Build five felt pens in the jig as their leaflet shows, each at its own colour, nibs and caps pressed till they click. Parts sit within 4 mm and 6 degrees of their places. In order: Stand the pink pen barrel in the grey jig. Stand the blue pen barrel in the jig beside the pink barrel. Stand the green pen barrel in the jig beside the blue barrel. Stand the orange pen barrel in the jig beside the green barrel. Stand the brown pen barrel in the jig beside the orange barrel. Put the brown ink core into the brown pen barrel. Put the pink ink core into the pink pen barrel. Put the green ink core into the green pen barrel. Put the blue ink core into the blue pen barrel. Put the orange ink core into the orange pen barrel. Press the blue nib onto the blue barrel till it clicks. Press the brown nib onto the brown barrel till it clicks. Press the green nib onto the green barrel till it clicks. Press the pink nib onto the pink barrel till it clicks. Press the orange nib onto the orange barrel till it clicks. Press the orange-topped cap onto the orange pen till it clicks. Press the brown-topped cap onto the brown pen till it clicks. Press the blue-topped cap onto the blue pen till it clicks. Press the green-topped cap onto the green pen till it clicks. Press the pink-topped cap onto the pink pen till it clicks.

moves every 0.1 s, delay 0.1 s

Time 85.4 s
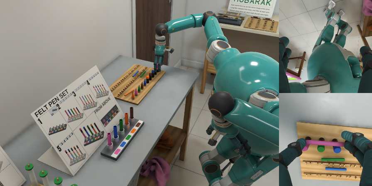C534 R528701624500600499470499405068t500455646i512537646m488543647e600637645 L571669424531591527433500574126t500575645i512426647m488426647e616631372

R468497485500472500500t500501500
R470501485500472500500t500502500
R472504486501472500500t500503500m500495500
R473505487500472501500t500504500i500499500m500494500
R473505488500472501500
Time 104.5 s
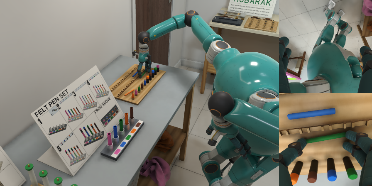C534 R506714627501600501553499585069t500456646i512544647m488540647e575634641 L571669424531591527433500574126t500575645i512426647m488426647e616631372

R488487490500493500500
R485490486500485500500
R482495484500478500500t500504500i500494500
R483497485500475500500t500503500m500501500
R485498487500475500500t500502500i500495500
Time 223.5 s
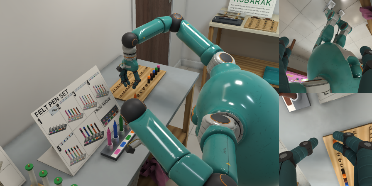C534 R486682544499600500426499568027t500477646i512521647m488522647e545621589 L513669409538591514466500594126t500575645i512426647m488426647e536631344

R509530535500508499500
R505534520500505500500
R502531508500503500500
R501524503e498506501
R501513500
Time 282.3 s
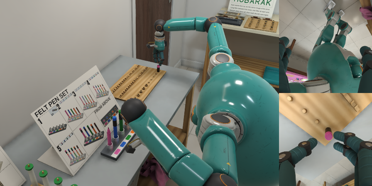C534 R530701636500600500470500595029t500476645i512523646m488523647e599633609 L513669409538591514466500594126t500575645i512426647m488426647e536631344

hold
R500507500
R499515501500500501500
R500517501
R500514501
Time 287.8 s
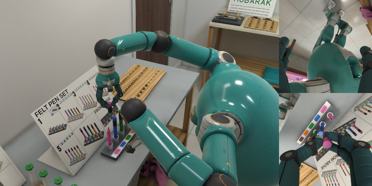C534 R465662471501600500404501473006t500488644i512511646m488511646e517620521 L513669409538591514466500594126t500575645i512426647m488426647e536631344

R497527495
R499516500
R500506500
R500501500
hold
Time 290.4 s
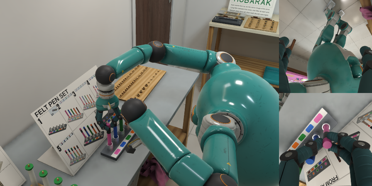C534 R464683467499600498405498470005t500489644i512510646m488511646e513630524 L513669409538591514466500594126t500575645i512426647m488426647e536631344

R500494500
R500494500
hold
hold
hold
R500502500
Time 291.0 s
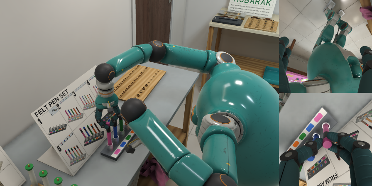C534 R463681467499600498405499470005t500489644i512510646m488511646e514630523 L513669409538591514466500594126t500575645i512426647m488426647e536631344

R500504500t500516493i500486494m500486494
Rt500505498i500495498m500495498
R500501500t500499500i500501500m500501500
Rt500498500i500502500m500502500
Rt500497500i500503500m500503500
Rt500497500i500504500m500504500
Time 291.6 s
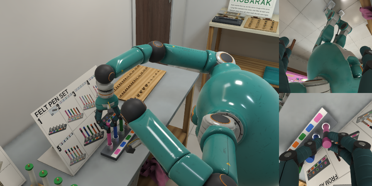C534 R463682467499600498405499470009t500486645i512512646m488512646e513630523 L513669409538591514466500594126t500575645i512426647m488426647e536631344

Rt500490500i500511500m500510500
Rt500492500
Ri500507500
Rt500498501i500503501
R500498500
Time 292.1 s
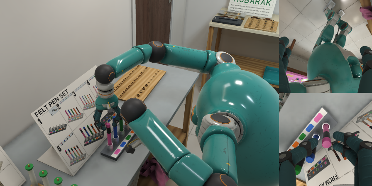C534 R463682467499600498405499470028t500477645i512522646m488522646e513630523 L513669409538591514466500594126t500575645i512426647m488426647e536631344

R500491500
R501481500
R505471502
R510465505e507478505
R518466510
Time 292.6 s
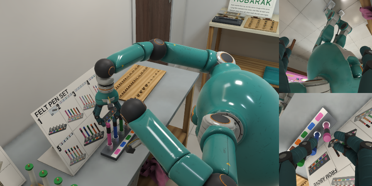C534 R464675467499600498405499470030t500476646i512523647m488523646e515626523 L513669409538591514466500594126t500575645i512426647m488426647e536631344

R525470513
R525478513
R521486511
R512493506
R504498502
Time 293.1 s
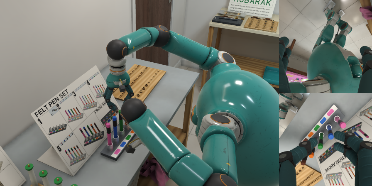C534 R476660473499600498405498470030t500476646i512523647m488523646e519616534 L513669409538591514466500594126t500575645i512426647m488426647e536631344

hold
hold
R500500500
hold
hold
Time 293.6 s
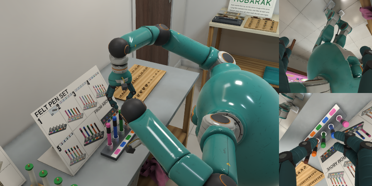C534 R477660473499600498405499470030t500476646i512523647m488523646e519616535 L513669409538591514466500594126t500575645i512426647m488426647e536631344

hold
hold
hold
hold
hold
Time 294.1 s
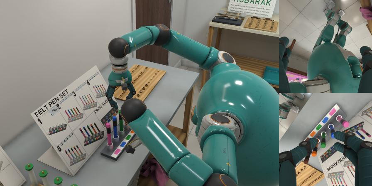C534 R477660473499600498405499470030t500476646i512523647m488523646e519616535 L513669409538591514466500594126t500575645i512426647m488426647e536631344

done
